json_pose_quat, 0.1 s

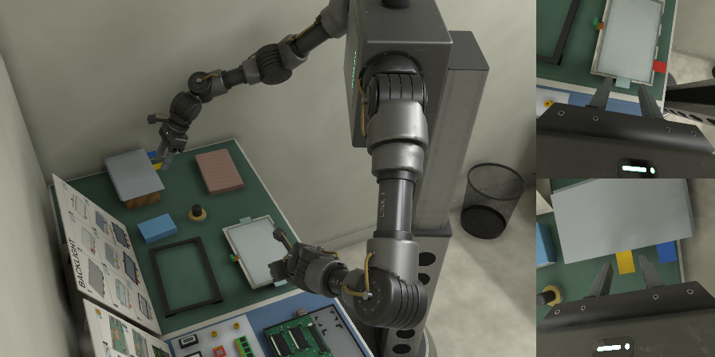R 686 -212 76, 44 24 -87, 48 -88 0, 47. L 283 242 93, 25 -54 -80, -90 -43 0, 46. Base. Camera 275 1217 1244, 4 -76 -65, -100 -4 -1
{"right": {"position": [0.686, -0.212, 0.076], "rotation": [0.064, -0.936, -0.238, -0.250], "gripper": 0.047}, "left": {"position": [0.283, 0.242, 0.093], "rotation": [0.170, 0.801, -0.508, 0.266], "gripper": 0.046}, "base": [0.000, 0.000, 0.000]}

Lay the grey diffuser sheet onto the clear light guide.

{"right": {"position": [0.687, -0.211, 0.066], "rotation": [0.063, -0.936, -0.238, -0.250]}, "left": {"position": [0.282, 0.241, 0.094]}}
